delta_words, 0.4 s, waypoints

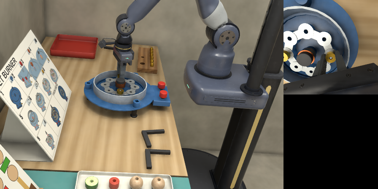R -20 613 1172, 0 100 0, -35 0 94, 25. Base. Camera 701, 6 51 86, 99 -11 0

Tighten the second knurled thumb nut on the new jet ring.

R right 0 cw 48 close 25 B500500500
